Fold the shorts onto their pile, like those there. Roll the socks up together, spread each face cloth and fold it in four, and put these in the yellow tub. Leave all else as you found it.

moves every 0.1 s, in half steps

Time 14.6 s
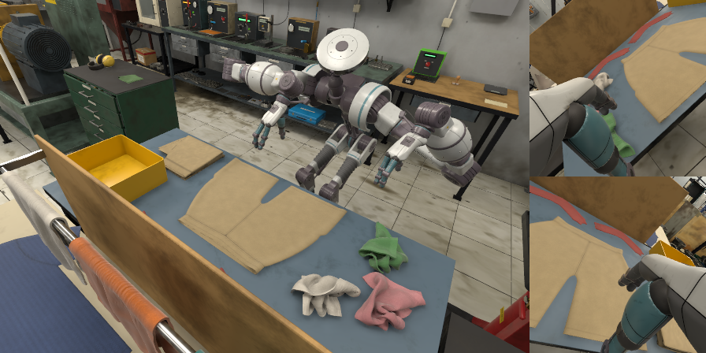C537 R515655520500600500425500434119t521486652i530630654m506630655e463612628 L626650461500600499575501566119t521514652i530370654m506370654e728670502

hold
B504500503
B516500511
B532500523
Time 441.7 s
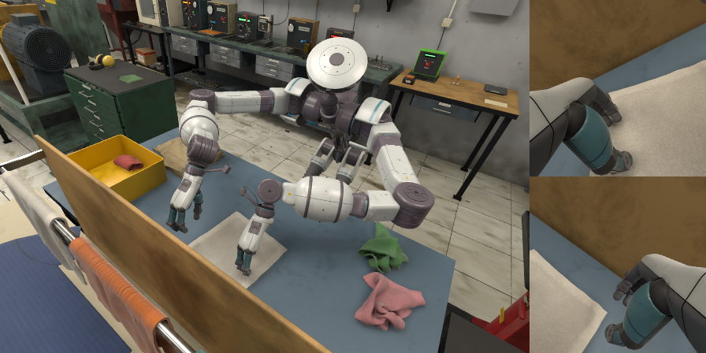C537 R446677413499600500449500414046t521526653i530591655m505591655e434628550 L496696394499600496535504593055t522479653i530405654m506403655e622644412

R503516497 L499470493500510500500i500494500m500496500
R504516496 L499474490500512500500t500503500i500498500m500499500
R506520494 L496484484501518499500t499500500i500500501
R507518490 L490488476503524500500t500497500i500501500
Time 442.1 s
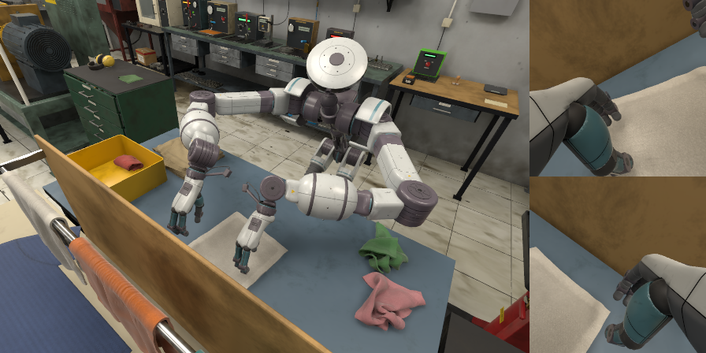C537 R447680412499600500449500414046t521526653i530591655m505591655e435630549 L495691392499600497544504590062t521483653i530401655m506400655e624642411

R508520489 L486492466501530501500i500501500e513492498
R508520489497498500500 L484494459501536501500t500493499i500504499m500502499
R510522487e503508491 L481494456501538501500t500498500i500503500m500503500
R510522487e504504490 L480494455501538501500t500496500i500503500m500502500
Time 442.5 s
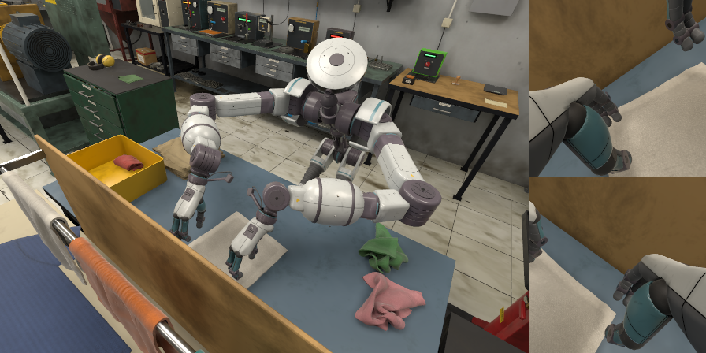C537 R449684410500600499450499413046t521526653i530591655m505591655e435632547 L492690385499600498563502577055t521478653i530404654m506403654e626641411

R510522487 L480496458501536501500t501489499i500508500m500504500
R510524490499498501500 L483496461501532501500t500499500i500502500m500502500
R507524493 L487498470499522501500t500501500i500502500m500505500
R504524496 L490500479499514501500t499500500i500501500m500501500
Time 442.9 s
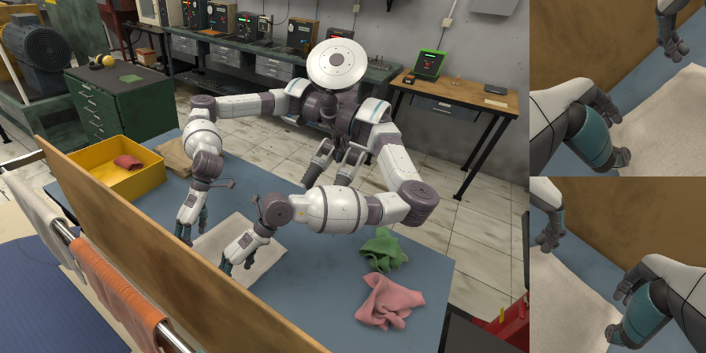C537 R450689407499600498451498413046t521526653i530591655m505591655e436634545 L489689377499600499578502562047t522475653i530408654m506406654e624642411

R500524497 L493504490t500501500i500501500
R500524500 L497508494m500500501
R500526500 L497516497i500499500m500502500
R500524500 L499522496
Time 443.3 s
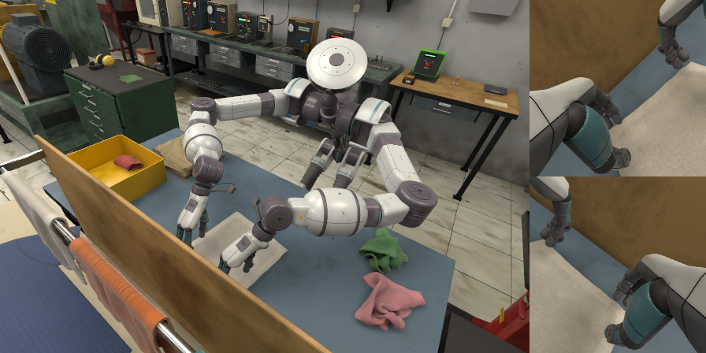C537 R451693407499600498451498413046t521526653i530591655m505591655e436636545 L488691375498600498580502560047t521475653i530409654m506407655e623643411

R500526500 L499528499e501510501
R500524500 L500530497e501508501
R500524500 L500530500e497508500
R500520500 L500528500
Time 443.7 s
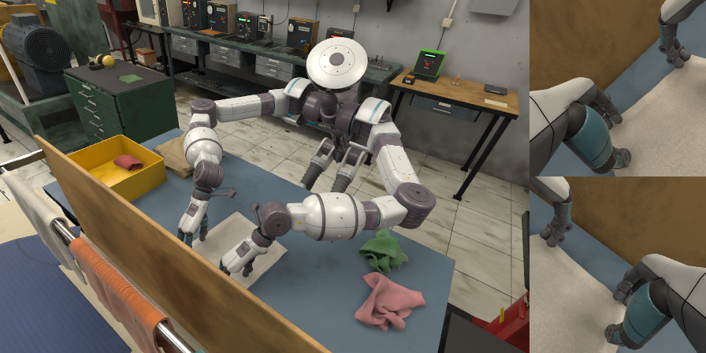C537 R451698407499600498451498413046t521526653i530591655m505591655e436639545 L487695375498600498580502560047t521475653i530409654m506409654e623645412

R499516501 L500522500
R499508499 L500514500
R500506500t501499500
Lt500499500
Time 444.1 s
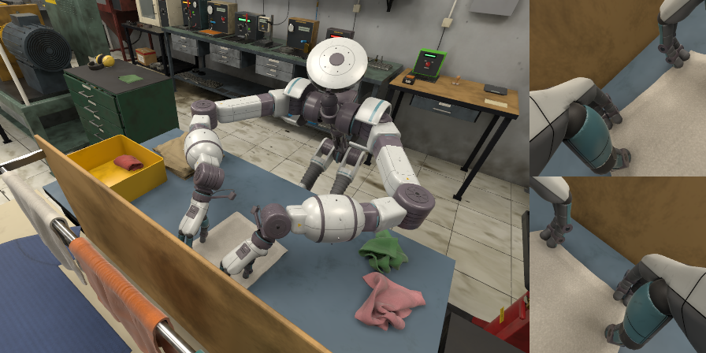C537 R451700407499600498451498413045t521526653i530591655m505591655e436640545 L487698375498600498580503560047t521476653i530409654m506409654e623646412

hold
R499504499 Lt500499501
Rt501498500
Rt501500500 Lt500500501
R501506501t501505500i500497500m500498500 L503512500t501494499i500504500m500502500
Rt501513498i500492499m500496499 L504512501t501485497i500510499m500505499
R501506504t502521496i500487497m501493498 L504512501t502478495i500514497m500508498
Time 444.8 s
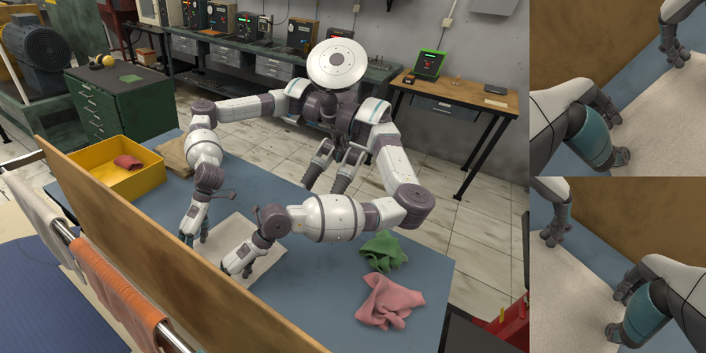C537 R451700408499600498451498413038t522530653i530588654m505589654e436640545 L488698376498600499580502560037t521470652i530413654m506411654e623646412

R500506503t502524493i500484496m501491497e499494501 L503510500t502477494i500515496m500509498
R500504503t501515496m500492499 L504508501t501487497i500510498m500507499
R501500504i500494500m500495500 L506506503m500505500
R503500506499500501500t499499502i500499501 Lt500501501i500501500
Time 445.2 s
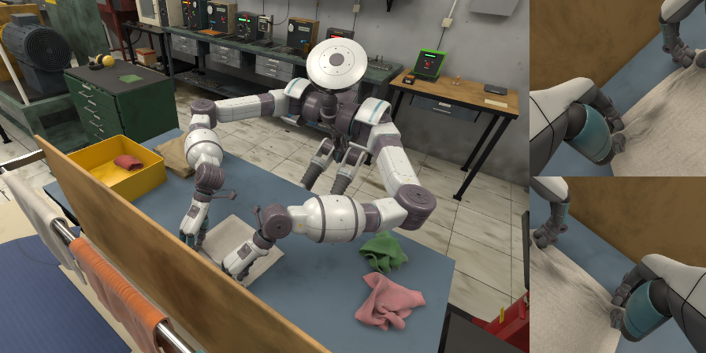C537 R451701408499600498451498413006t524551648i530574651m506580652e436639546 L488699376498600498580503560008t523451648i530426652m506420652e624646412

R501502504t499498502m500498501 L506506503500502500500t499502502i500501501m500502501
R503504503t499496503i500500501m500498501 L504506504t499504502i500499501
R503502503t499496502 L506506503500500500500i500500501m500501501
R504502504t499496502i500501501 L506508503t499504502i500500501m500501501
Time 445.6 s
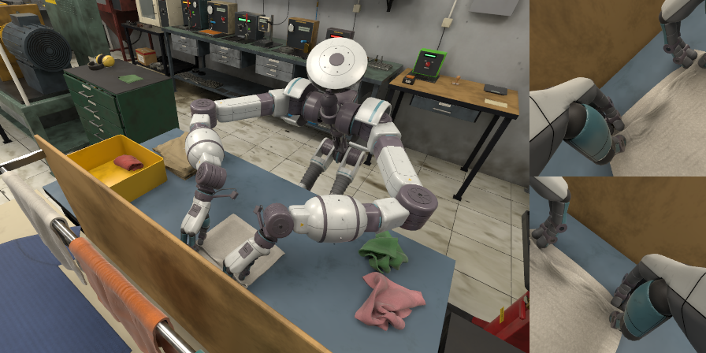C537 R452700409498600497451496413009t522547651i530575653m506578653e435639547 L489699376497600498580504559009t522453650i530425653m506422653e626647412

R501502504t499496501 L506508503
R501504504t499495502i500502501m500500501 L506508503m500501500
R501504504500500500500t499494502i500504501m500502501 L506508503500500500500t500499500i500503499m500503499
R501504504t500499500i500501500m500501500 L507508504
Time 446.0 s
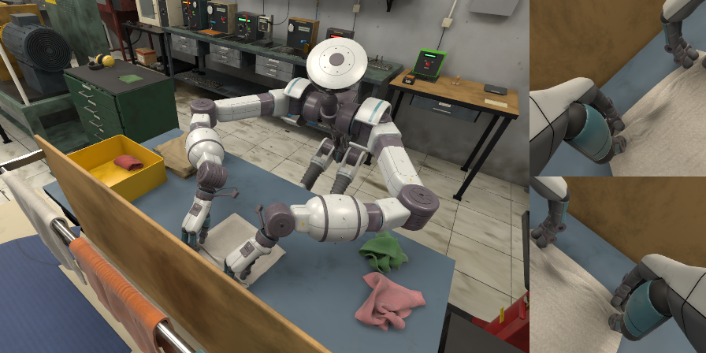C537 R452700410498600497451496413014t521543652i530577654m506578654e435639548 L490698377497600497580504559009t522454651i530425653m506423654e627647412

R501504504t501506499i500496499m500498500 L507508504t501494498i500506498m500504499
R501504504499500501500t501511497i499492498m500496499 L506508503500500500500t501492497i500507498m500504499
R501504504t501514495i499490497m500495498 L504508501t501493498
Rt501510497
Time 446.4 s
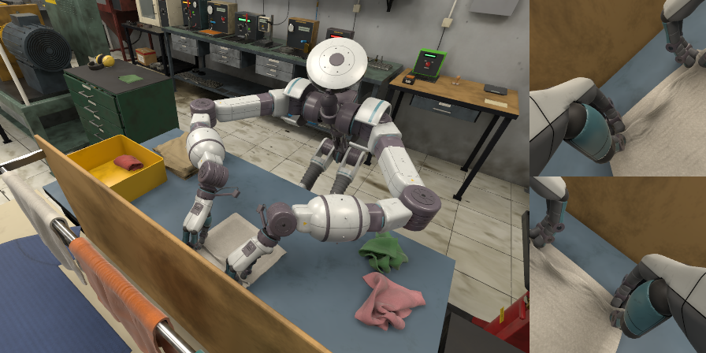C537 R453700411498600496451495413005t522549651i530573653m506576654e435640549 L491699378496600497580505559004t522451650i530428653m506426653e628647412

Rt500505499i500495499m500498500
Rt500504499i500496499m500499500 Lt500496499i499504499
Rt501512496i500491497m500496499 Lt501488496i499509497m500505499
Rt502517493i500487495m500494498 Lt502482493i499514495m500507498
Rt502519492i500485495m500494498 Lt502481493m500507498
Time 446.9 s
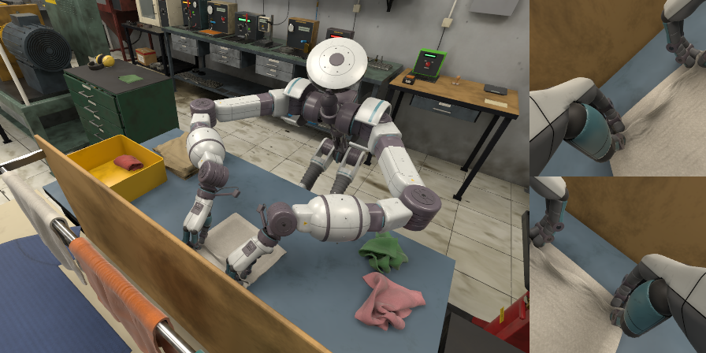C537 R453700411498600496451495413002t523551651i530573653m506573653e435640549 L491699378496600497580505559001t522450650i529429653m506429653e628647412

Rt502520492m500494498 Li500515495
Ri499484495 Lt502481492m501506498
Rt502521491i499484494m500494498 Lt502480492i500516495
Ri500483494 Lm501506498
Rt502522491m500494498 Li499516494m500507497
Lt502479492i499516494
Rm501494498 Lt502478491
Rt502523490i498482493 Li500517494
Lm500507498
R499502499 L501506499
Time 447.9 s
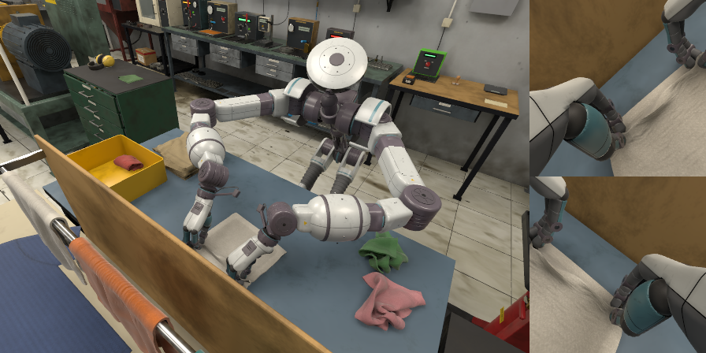C537 R453700411497600496451495413000t523551651i529572654m506571653e435640549 L491698378496600497580505559000t523450651i531430654m506431653e628647412

R500498500 L501504499t502477490
R500492500 L503498500i498517493m501507497
R500486503 L503492500500500500500
R501482504497500500500 L504486501499500501500
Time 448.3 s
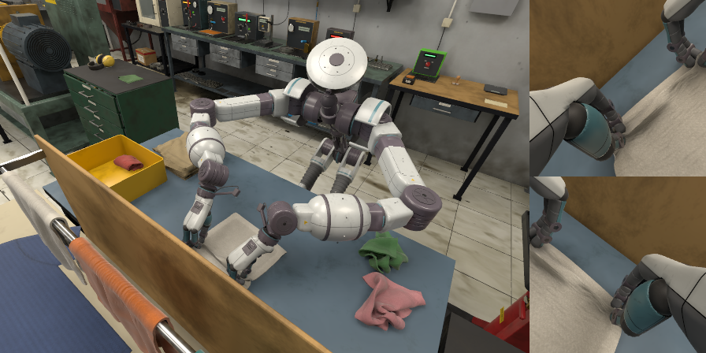C537 R453699411498600496451495413000t522551651i529573654m506570653e435639549 L491697378496600497580505559000t522450651i530431654m506433653e629647411

R504480504 L504480504497500503500
R506478506496500501500 L506476508497500503500e514488500
R509474508494500503500 L509474508496500504500e517486500
R513472515492500506500 L513472513494500509500e528490500
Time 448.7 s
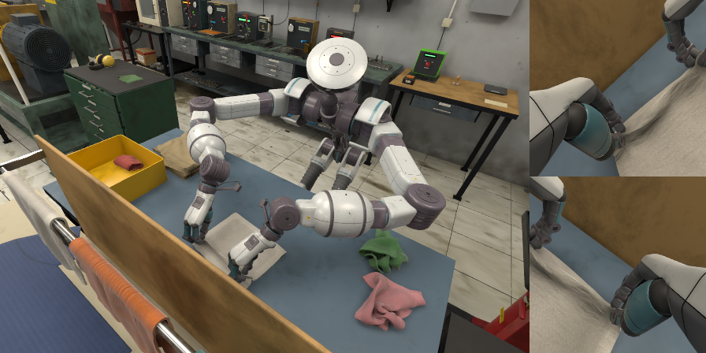C537 R454694412497600493451492413000t522551651i529573654m506570653e434638551 L492693379494600495580508559000t522450651i529431654m506433653e631645411

R517472520487500507500 L517472520492500511500
R520474525486500509500m500494497e488494533 L521474524490500513500
R523476528483500509500e489494534 L524474527489500514500
R526480531485500510500 L527480529489500517500
